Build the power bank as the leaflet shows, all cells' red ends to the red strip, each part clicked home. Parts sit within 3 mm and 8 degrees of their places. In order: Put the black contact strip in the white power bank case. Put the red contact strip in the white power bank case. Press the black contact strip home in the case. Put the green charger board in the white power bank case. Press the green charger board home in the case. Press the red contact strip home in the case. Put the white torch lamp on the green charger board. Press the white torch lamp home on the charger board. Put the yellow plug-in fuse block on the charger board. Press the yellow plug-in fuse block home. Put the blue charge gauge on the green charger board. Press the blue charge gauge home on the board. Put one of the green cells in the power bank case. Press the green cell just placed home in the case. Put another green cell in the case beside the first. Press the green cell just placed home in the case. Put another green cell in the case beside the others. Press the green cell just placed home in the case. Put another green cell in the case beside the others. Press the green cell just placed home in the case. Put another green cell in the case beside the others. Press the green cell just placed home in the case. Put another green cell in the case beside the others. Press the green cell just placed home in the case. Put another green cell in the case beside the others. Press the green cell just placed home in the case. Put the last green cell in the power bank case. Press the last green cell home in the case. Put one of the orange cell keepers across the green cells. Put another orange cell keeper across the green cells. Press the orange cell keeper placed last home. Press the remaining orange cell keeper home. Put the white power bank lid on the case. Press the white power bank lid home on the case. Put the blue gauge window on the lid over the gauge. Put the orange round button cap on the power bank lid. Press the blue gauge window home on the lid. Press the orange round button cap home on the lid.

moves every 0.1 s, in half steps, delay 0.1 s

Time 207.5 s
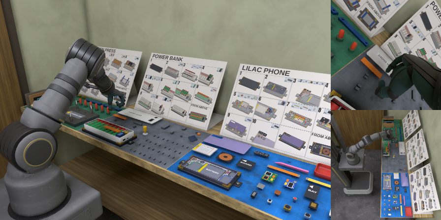C522 R444608523499600500562501578014t514520590i514558591m505537562e445533426

R502558546
R500542520
R501522507
hold
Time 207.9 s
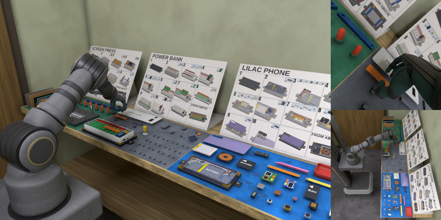C522 R444617531500600499562501579014t514520590i514558591m505537562e444544435

hold
hold
R503514499
R503526499
R500526500
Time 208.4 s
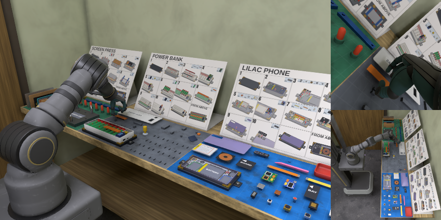C522 R444618531500600500562500578014t514520590i514558591m505537562e444545436

R500514500
hold
hold
hold
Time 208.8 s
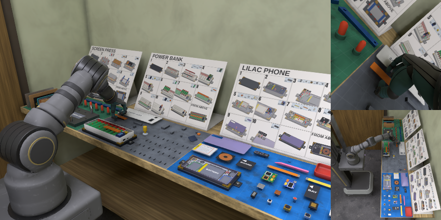C522 R444622531500600500562500578014t514520590i514558591m505537562e444546436

Rt500505500i500495500
hold
hold
Ri500495500
Rt500501500
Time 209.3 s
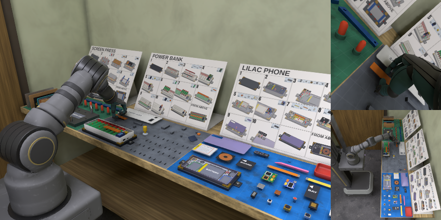C522 R444622531500600500562500578008t514525591i515554591m505537562e444546436

Rt500502500i500495500
Rt500499499i500499499
Rt501502498i501497498m500500498
R501496498m500500497
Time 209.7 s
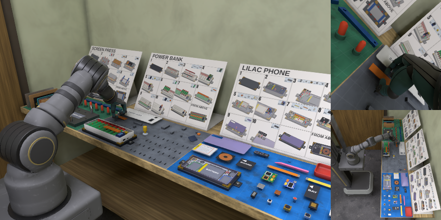C522 R444621531500600500562500578007t514524591i515551592m505537562e444546436

R501490498t501504499i501497499
R503480499t500504499i500496499m500500497
R503470499
R502470501m500500497
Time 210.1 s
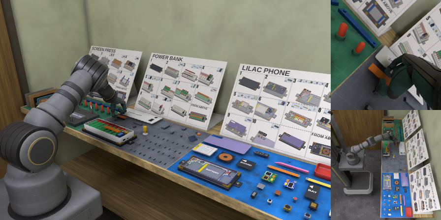C522 R444620531500600500562500578007t515525591i515551592m505537558e444546436

R500478500
hold
R501496498i501496498m500500498
hold
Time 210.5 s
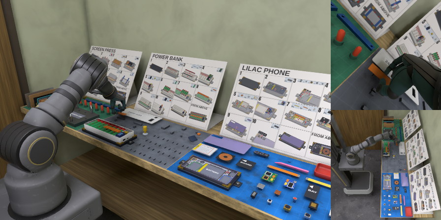C522 R444616531500600500562500578007t515525591i515551592m506537556e444544435

hold
hold
hold
R491472481
R477450458502500501500
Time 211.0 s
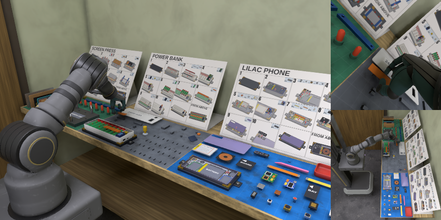C522 R444616531500600500562500578007t515525591i515551592m506537554e444544435

R456448420503500503500e500422439
R438468389503500503500e493412425
R431488375502502505500e483416421
R432504378502502505500
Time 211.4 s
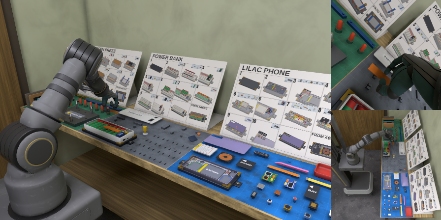C522 R436609518499600502562499579007t515525591i515551592m506537554e443533427

R446522401
R462538430
R480532461499500502500
hold
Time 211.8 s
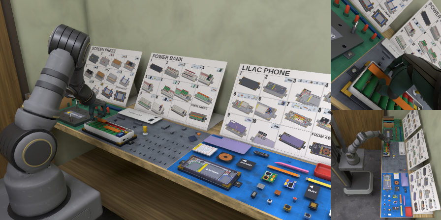C522 R427613502497600503563500578007t515525591i515551592m506537554e439523417

R498506495
hold
hold
hold
R502502501
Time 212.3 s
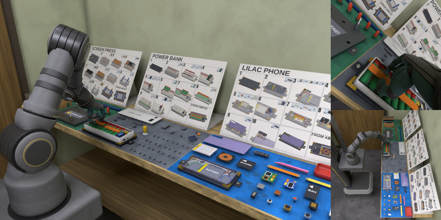C522 R426614501496600503563500578007t515525591i515551592m506537554e438523417

R502504501
R502506501
R502506501
R501504498
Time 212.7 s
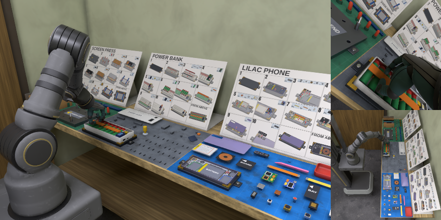C522 R426615501496600503563500578007t515525591i515551592m506537554e439523418

hold
R500500496
hold
R499500497
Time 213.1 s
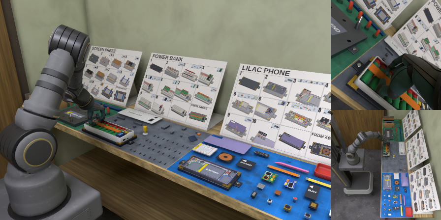C522 R426616501496600503563500578007t515525591i515551592m506537554e439523418

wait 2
Rt500502499i500498499
Rt500499500i500499500
Ri500501500
Rt500498500i500502500
R501500498t500497500i500503500
Rt500496500i500503500
Ri499505500m500500503
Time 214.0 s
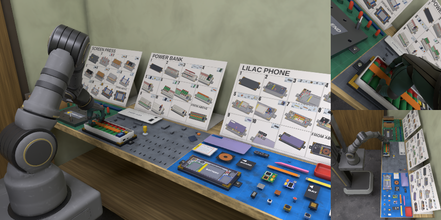C522 R426616501496600503563500578009t514523591i515553592m506537554e438523418

Rm500500505
Rm500500505
Rm500500505
R503496499
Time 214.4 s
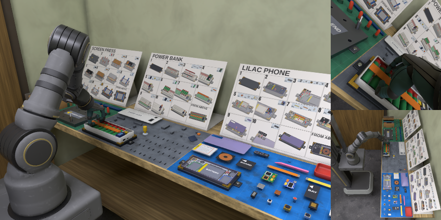C522 R426616500496600503563500578014t514520591i514558592m506537559e438523418

R503492499
R501484498
R500476500
R500476500
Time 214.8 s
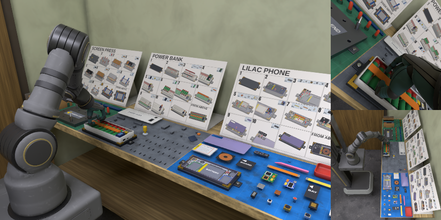C522 R426615500496600503563500578015t514520591i514558592m506537562e438523417

hold
hold
hold
hold
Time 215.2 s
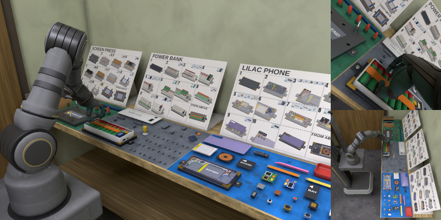C522 R426612500496600503563500578015t514520591i514558592m506537562e438522416

Rt500500501i500501501m500500501
Rt500495507i499507508m499501510
Rt500484513i501519513m498512530
Rt501474511i502525510m498531539
Rt499476506i504520504m499548531
Rm500536514
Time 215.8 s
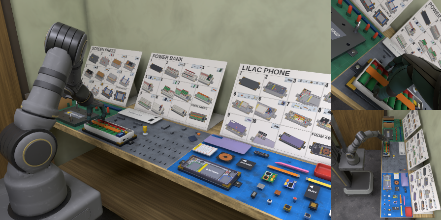C522 R426612500496600503563500578044t515505603i514577605m504547592e438522416

Rt498493499i502505499m500524502
Rm500516499
Rm500517498
Rm500519498
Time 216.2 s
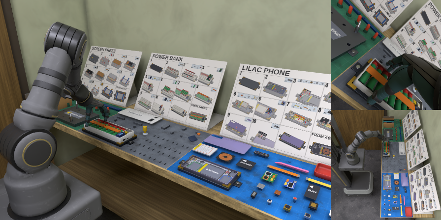C522 R426612500496600503563500578081t513490603i517589604m503578606e437522416

Rm500505499
R513492514505498493500m500498500
R529484534511498483500m500495501
R540480549516498478500
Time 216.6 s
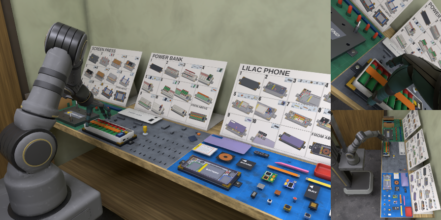C522 R426612501497600503562499578081t513489603i518589604m503593605e438522416

R539482551518498479500
R529492538513498484500
R517508520
R508518508
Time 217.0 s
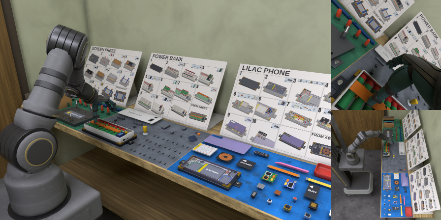C522 R433609509508599512561485578081t513489603i518589604m503590605e437524419

R504524500e510512513
R501524498e510512513
R501530498
R501530498
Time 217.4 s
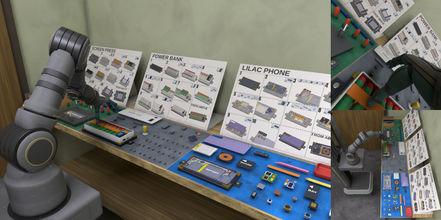C522 R434611510510599513560483578081t513489603i518589604m503589605e438525421

hold
Rt501502501
R500528496
hold
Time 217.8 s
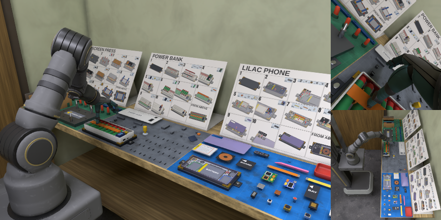C522 R434611511508599512560486578081t512488603i518589604m503589605e439526421

R500526496505500493500
hold
hold
R500504496t502502501
R503484493
